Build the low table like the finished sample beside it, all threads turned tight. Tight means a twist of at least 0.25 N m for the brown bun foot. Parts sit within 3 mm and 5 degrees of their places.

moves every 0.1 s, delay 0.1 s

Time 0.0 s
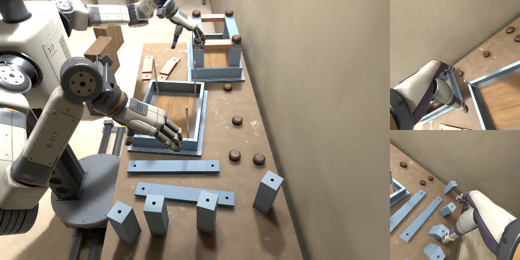C547 R469617351500600500600500504096t515488623i521606624m504606625r487607622l472604602e398623309 L486634492500600500400500496096t515512623i521394624m504394625r487393622l472396602e426628553

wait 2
Ri501500500r500489501l500498501
Ri502500500m501500500r500458494l502476507
Rm502500500r502436467l506446496
Rm502500500r503447447l507438468
Ri501500500r502475452l504460454
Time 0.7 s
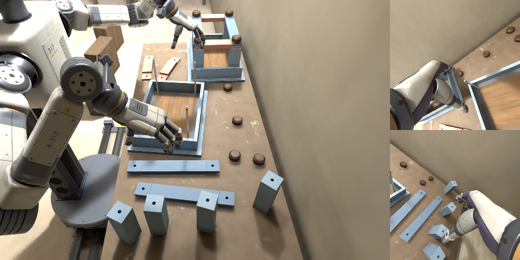C547 R469617351500600500600500504096t515488623i523605624m505606625r488565615l474579609e398623309 L486634492500600500400500496096t515512623i521394624m504394625r487393622l472396602e426628553

hold
Rl501500485
Rt500501500i500499500m500499500r500500497l501500494
R499501497t500512501i500485501m500488500l501500496
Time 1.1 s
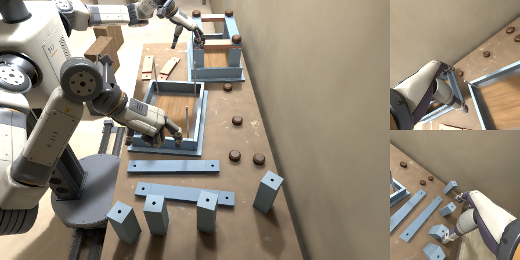C547 R469617351500600500600500504096t515488623i524605624m506606625r490540567l478539564e398623309 L486634492500600500400500496096t515512623i521394624m504394625r487393622l472396602e426628553

R498503492500501500500e485493493
R497509486500502500500t500514501i500487500m500488500e475490490
R496517481500503500500t500512500i500496500m500488500e467492489
R496526481500503500500t500506500i500495500m500494500e473508495
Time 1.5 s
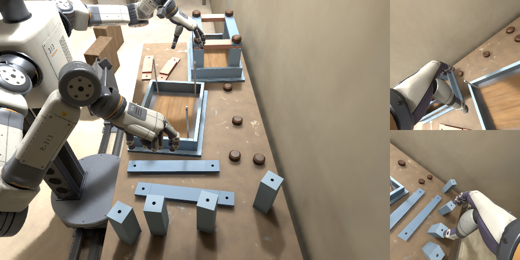C547 R469619348500600500600500503077t515500624i524591625m506595625r490540566l479539560e392621306 L486634492500600500400500496096t515512623i521394624m504394625r487393622l472396602e425628553

R497533484500503500500t500505500i500496500m500495500e483532503
R497539485500504500500t500504500i500498500e487542509
R497546484500505500500t500513499i500495500m500494499r500500498l500500498e483544512
R497549485499505500500t500504500i500497500m500498500r501500500l500500499
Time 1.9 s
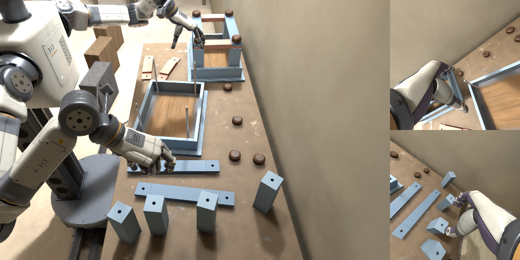C547 R467633340500600501600500498064t515508624i523586625m506587625r490540566l479539560e383631307 L486634492500600500400500496096t515512623i521394624m504394625r487393622l472396602e425628553

R496546488499504500500t500498500i500499500r500500501l501500500
R498537491499503500500l500500501
R499526495
R500516498
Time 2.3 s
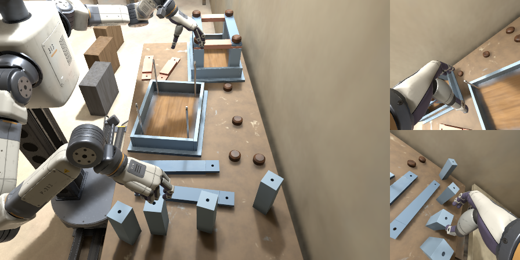C547 R466652335500600500600500491059t515510624i524584625m506585625r490540566l479539559e375646312 L486634492500600500400500496096t515512623i521394624m504394625r487393622l472396602e425628553

hold
R500501500
hold
hold
R500503500
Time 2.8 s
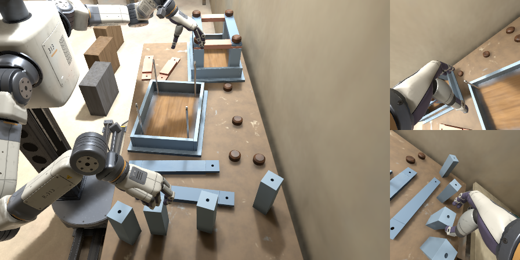C547 R466656334500600500600500491060t515509624i524584625m506585625r490540566l478539560e373648313 L486634492500600500400500496096t515512623i521394624m504394625r487393622l472396602e425628553

R500507500
R500513500501501500500
R500517500
R500519500
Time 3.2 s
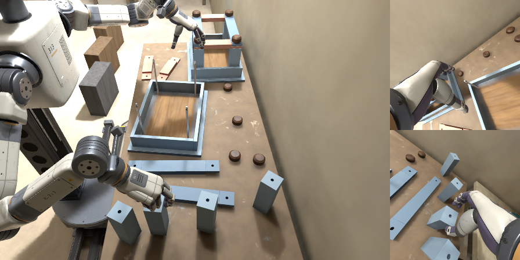C547 R466660334500600500600500490061t515509624i524584625m506585625r490540566l478539560e372650314 L486634492500600500400500496096t515512623i521394624m504394625r487393622l472396602e425628553

R500518500
R500514500
R500509500
hold
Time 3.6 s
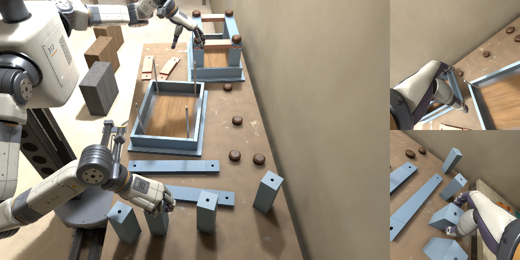C547 R466666334500600500600500490061t515509624i524584625m506585625r490540566l478539560e370653316 L486634492500600500400500496096t515512623i521394624m504394625r487393622l472396602e426628553

hold
R500500500
hold
Rt500507500i500494500m500494500
Rt500513500i500488500m500488500
Ri500488500m500488500
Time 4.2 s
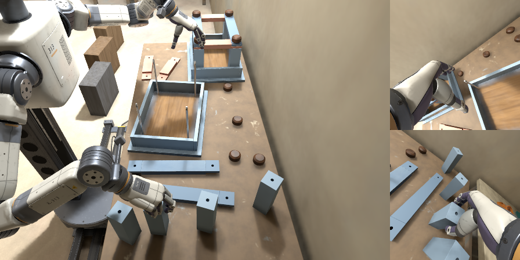C547 R466667334500600500600500490055t515512624i524582625m506582625r490540566l478539560e369654317 L486634492500600500400500496096t515512623i521394624m504394625r487393622l472396602e426628553

Rt500502500i500499500m500500499
Rt501509498i500498499m500499498r500500498l501500498
Rt502519497i499494499m500495498r500500497
R500499500t502522496i499490499m500491498l501501497
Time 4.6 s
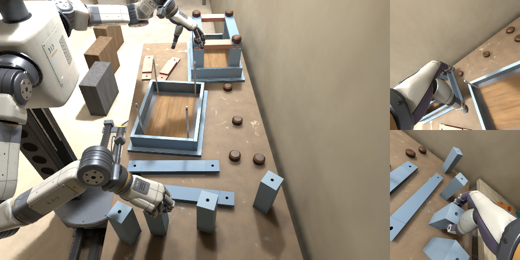C547 R466667334500600500600500490046t515517624i524578625m506579625r490540565l479539559e369654317 L486634492500600500400500496096t515512623i521394624m504394625r487393622l472396602e425628553

R500495501t501519496i499489498m500490498r500500497
R499490502500499500500t501522495i499486497m500487497r500500497l501500497
R498481507500496500500l500500498
R496473512500492500500i499487498r500500497l500500498
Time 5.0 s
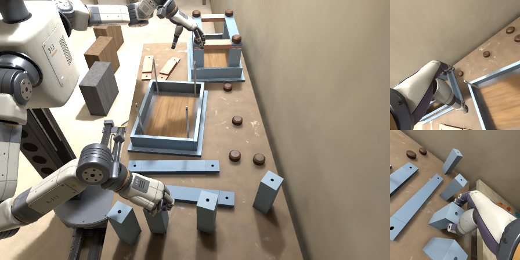C547 R465664335500600500600500492044t515518624i524577625m506578625r490540562l479540556e370653316 L486634492500600500400500496096t515512623i521394624m504394625r487393622l472396602e426628553

R495467519500488500500r500501497l500500498
R493464525500485500500
R492463529500483500500r500501497l500501498
R492462531500481501500
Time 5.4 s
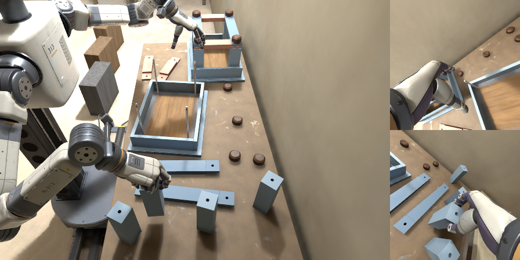C547 R463650344500600500599500510044t515518624i524577625m506577625r490540559l479540553e374647313 L486634492500600500400500496096t515512623i521394624m504394625r487393622l472396602e426628553

R492463532500481501500
R491462532501481500500r500501499l500501499
R491462532501481500500
R492463531501481500500
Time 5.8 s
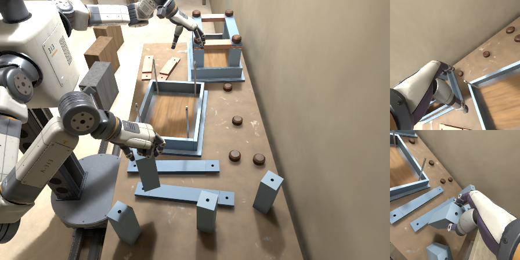C547 R459634357500600500593500538044t515518624i524577625m506577625r490541557l478541552e382635308 L486634492500600500400500496096t515512623i521394624m504394625r487393622l472396602e426628553

R493466529501482500500t502523495r499501499e518465495
R493469526501484500500e523478501
R493470527501484500500e533494508
R493469531501483500500e547503517
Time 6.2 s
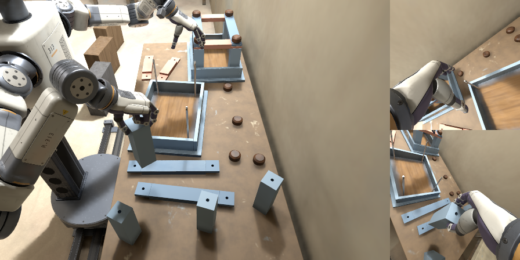C547 R456621369500600500580500560044t515518624i524577625m506577625r490542556l478542551e391621306 L486634492500600500400500496096t515512623i521394624m504394625r487393622l472396602e426628553

R492470535500482500500e552502522
R491476538500481500500e545495521
R489483541500481501500e536489518
R488490544500481501500e535491521
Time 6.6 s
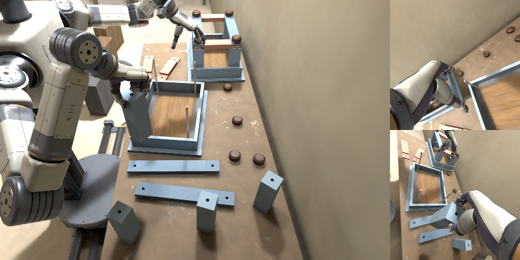C547 R452610385500600500561500580044t515518624i524577625m506577625r489542556l478542551e410621314 L486634492500600500400500496096t515512623i521394624m504394625r487393622l472396602e426629553

R487496547501481500500
R488499547501481500500
R488500547501481500500
R488501546500482500500
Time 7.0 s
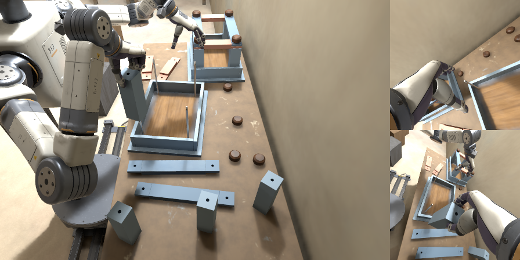C547 R447608405500600499535501594044t515518624i524577625m506577625r489542556l478542551e426619325 L486634492500600500400500496096t515512623i521394624m504394625r487393622l472396602e426628553

R488503541500483500500
R491504533501486500500
R493506523501491500500
R496506513501495500500
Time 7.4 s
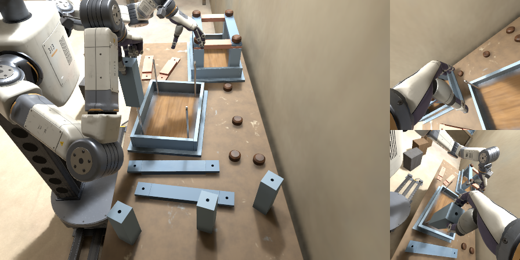C547 R442610421500600499513501599044t515518624i524577625m506577625r489542556l478542551e438619339 L486634492500600500400500496096t515512623i521394624m504394625r487393622l472396602e426628553

R498504505
R500502501
R500500500500500500500
hold
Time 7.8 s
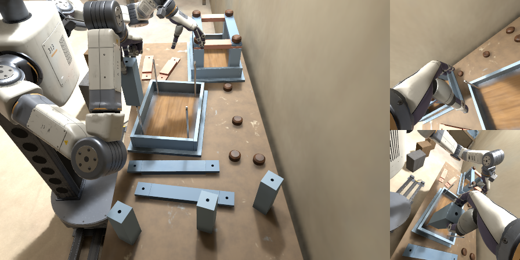C547 R442612423500600500510500599044t515518624i524577625m506577625r489542556l478542551e439620341 L486634492500600500400500496096t515512623i521394624m504394625r487393622l472396602e426628553

hold
R500500500
R501501500
R501502499
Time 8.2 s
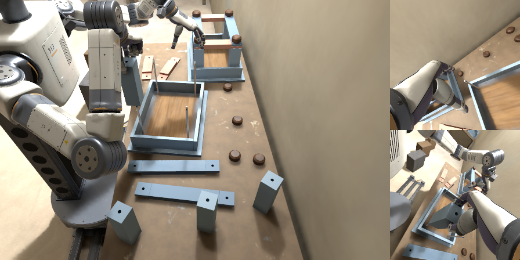C547 R442612423500600500510500600044t515518624i524577625m506577625r489542556l478542551e439620341 L486634492500600500400500496096t515512623i521394624m504394625r487393622l472396602e426628553

R500502499499500500500
R500503500
R500503500
R500504500
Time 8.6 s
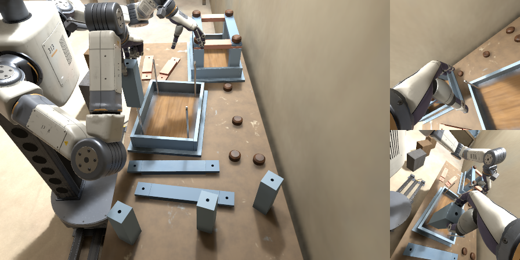C547 R442613423500600499510501599044t515518624i524577625m506577625r489542556l478542551e439621341 L486634492500600500400500496096t515512623i521394624m504394625r487393622l472396602e426628553

R500505500
R500504500
R500502500
hold
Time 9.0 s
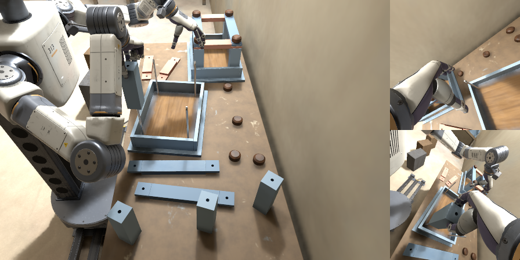C547 R442615423500600499510501600044t515518624i524577625m506577625r489542556l478542551e438623341 L486634492500600500400500496096t515512623i521394624m504394625r487393622l472396602e426628553

R500500500
hold
hold
R499505500
R499511500501500499500
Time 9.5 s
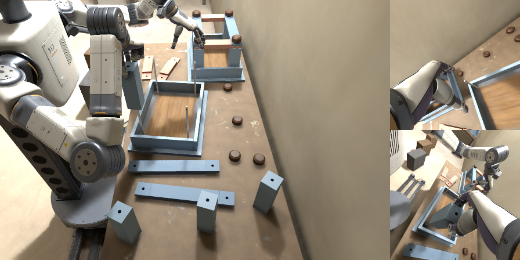C547 R442616423500600499510501599044t515518624i524577625m506577625r489542556l478542551e438623340 L486634492500600500400500496096t515512623i521394624m504394625r487393622l472396602e426628553

R500521499
R499529499501499499500
R499535499501500498500
R499536500
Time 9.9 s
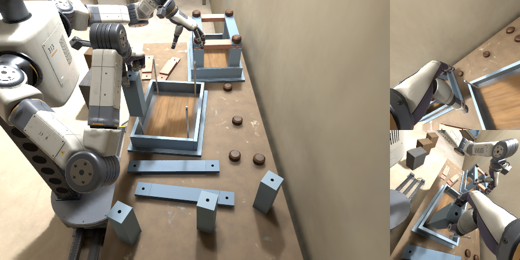C547 R442626423501600500509500600044t515518624i524577625m506577625r489542556l478542551e434629338 L486634492500600500400500496096t515512623i521394624m504394625r487393622l472396602e425628553

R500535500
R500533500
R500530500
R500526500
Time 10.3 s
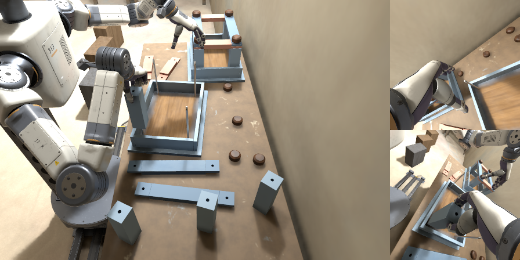C547 R442641423502600500510499599044t515518624i524577625m506577625r489542556l478542551e426638333 L486634492500600500400500496096t515512623i521394624m504394625r487393622l472396602e425628553

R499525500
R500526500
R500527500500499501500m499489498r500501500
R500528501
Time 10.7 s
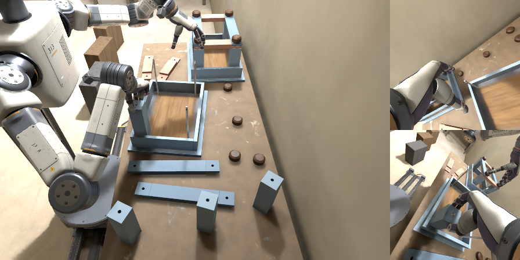C547 R442652423502600501510499600029t516527623i523571624m506572624r489542556l478542551e420644331 L486634492500600500400500496096t515512623i521394624m504394625r487393622l472396602e425628553

R500525501499500501500t500510497i500493499m500493499l500500499
R500521499t498483504i501506502m501504502r500498507l501498506
R500522498t498481505i501506503m501505503
R502501500500500501500t499477505i501509503m500508503
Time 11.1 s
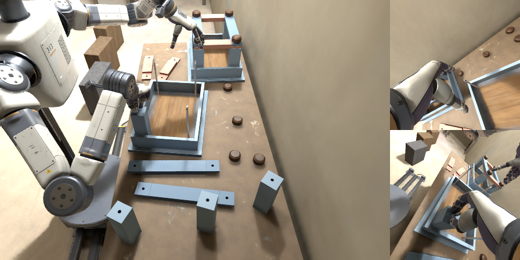C547 R442657424502600502510498599011t516538620i523562622m506564622r490541559l478540554e417646330 L485633492500600500400500496096t515512623i521394624m504394625r487393622l472396602e425628553

R502501499499500501500t499474506i501511504m500508504
Rt499477504i501510503m500505502r500500502l500500502
Rt498483502i500502501m500501500
Rt498484501i500498499m500499499r500500502
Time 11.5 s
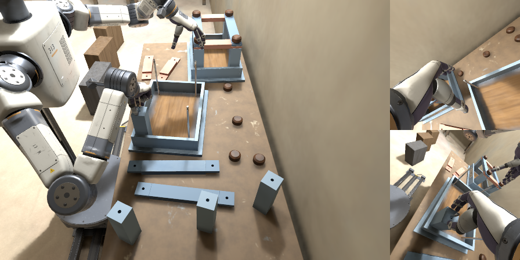C547 R442656424502600501510499600038t515520625i524574626m506572626r490541564l478540558e418646331 L486634493500600500400500496096t515512623i521394624m504394625r487393622l472396602e425629553

Rt500501500i500496499r500500502l501500501
R501502499t501503499i500505499m500506500
Rt501499499i500515500m500515501
Ri500517500m500517501
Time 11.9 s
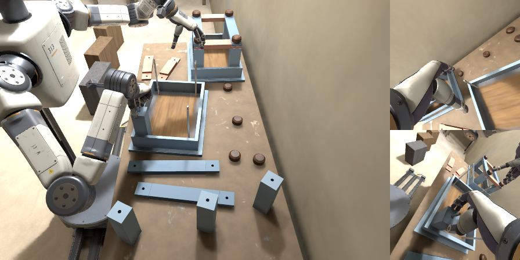C547 R442657424502600502510498600046t515513625i524575625m506575625r490541566l479539559e417646330 L486634492500600500400500496096t515512623i521394624m504394625r487393622l472396602e426628553

Ri500510500m500510500
Ri500501500m500501500
Ri500497500m500497500
hold
hold
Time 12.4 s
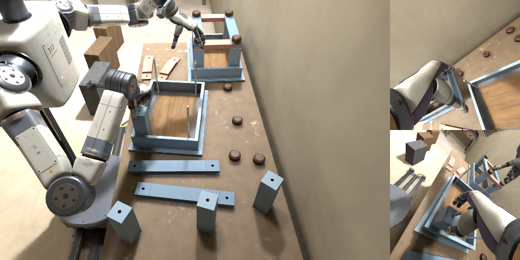C547 R442657423502600501510499600063t515509625i524586625m506586626r490541566l479539559e417646330 L486634492500600500400500496096t515512623i521394624m504394625r487393622l472396602e426628553

R500498500
R500493499 L500500500
R502487497
R506478492
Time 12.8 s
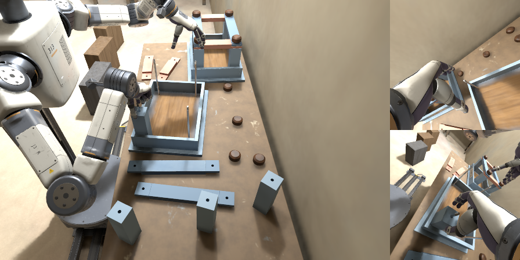C547 R442655423502600501510499600062t515508625i524585625m506585626r490541566l479539559e418646330 L486634492500600500400500496096t515512623i521394624m504394625r487393622l472396602e426628553

R510471486500501500500
R515469478500502500500
R520471470500503501500
R525478464500503501500
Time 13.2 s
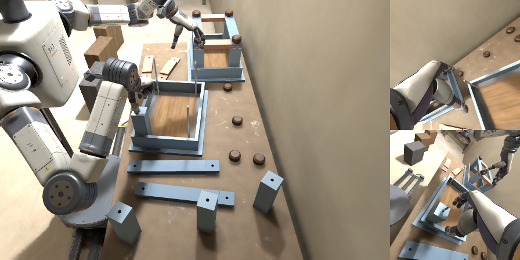C547 R447643416502600501512498599062t515508625i524585625m506585626r490541566l479539559e420640328 L486634492500600500400500496096t515512623i521394624m504394625r487393622l472396602e426628553

R528486460500503500500
R530494457
R531499455499502500500
R531501455499503500500
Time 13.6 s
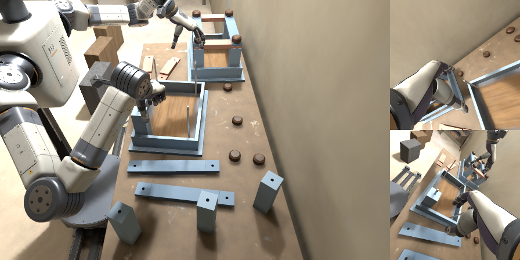C547 R460638398501600502515498599062t515508625i524585625m506585626r490541566l479539559e415634321 L486634492500600500400500496096t515512623i521394624m504394625r487393622l472396602e426628553

R531500456499503500500
R532500455500503500500
R531500455500503500500
R532500455499503500500
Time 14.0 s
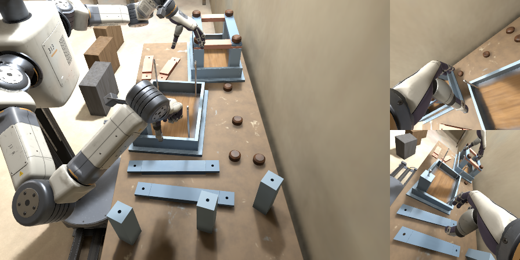C547 R473638379501600502520498598062t515508625i524585625m506585626r490541566l479539559e411631318 L486634492500600500400500496096t515512623i521394624m504394625r487393622l472396602e426628553

R531500456499502500500
R531501456499502500500
R531502456499503500500
R530507458499503500500
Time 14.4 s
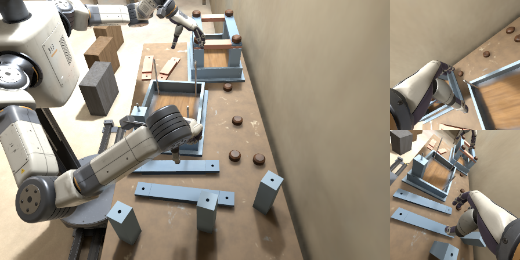C547 R487638359500600501523499597062t515508625i524585625m506585626r490541566l479539559e414629319 L486634492500600500400500496096t515512623i521394624m504394625r487393622l472396602e426628553

R528514461499503500500
R525523464499503500500
R522529468
R517531476499502500500
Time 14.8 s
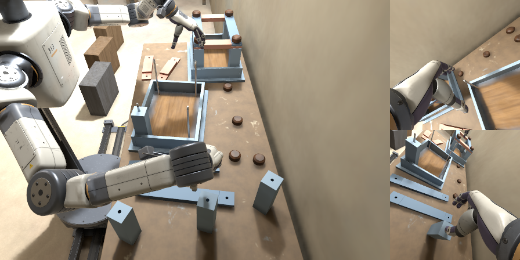C547 R498646343500600501527499596062t515508625i524585625m506585626r490541566l479539559e420626322 L486634492500600500400500496096t515512623i521394624m504394625r487393622l472396602e426628553

R513528483
R508521489
R504513494499501499500
R502506498
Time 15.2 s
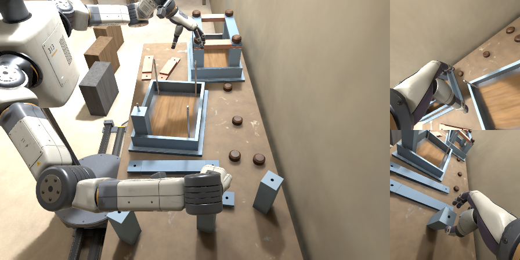C547 R503656336499600501529499596062t515508625i524585625m506585626r490541566l479539559e423627325 L486634492500600500400500496096t515512623i521394624m504394625r487393622l472396602e426628553

hold
R500500501
hold
hold
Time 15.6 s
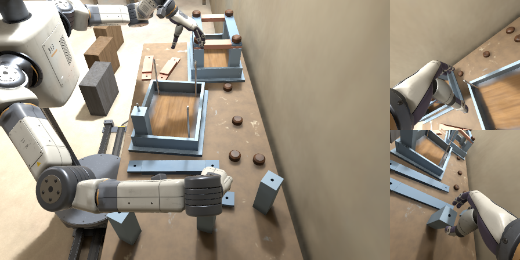C547 R503657336500600500529500596062t515508625i524585625m506585626r490541566l479539559e423628325 L486634492500600500400500496096t515512623i521394624m504394625r487393622l472396602e426628553

R500503501
R501506502
R501511502
R501515502
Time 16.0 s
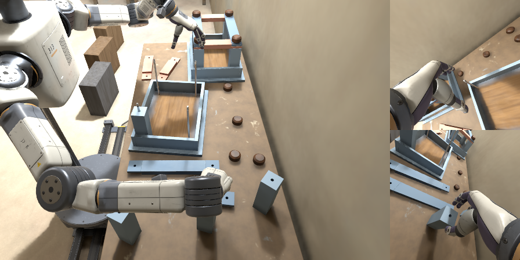C547 R503659336500600500529500596062t515508625i524585625m506585626r490541566l479539559e422628325 L486634492500600500400500496096t515512623i521394624m504394625r487393622l472396602e426628553

R500517501
R500516500
R500512500
R500507500
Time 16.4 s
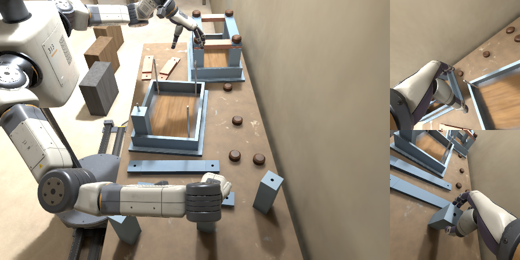C547 R503666337500600500529500596062t515508625i524585625m506585626r490541566l479539559e422631326 L486634492500600500400500496096t515512623i521394624m504394625r487393622l472396602e426628553

hold
R500501500
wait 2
Rt500506500i500493500m500493500
Rt500511500i500488500m500488500
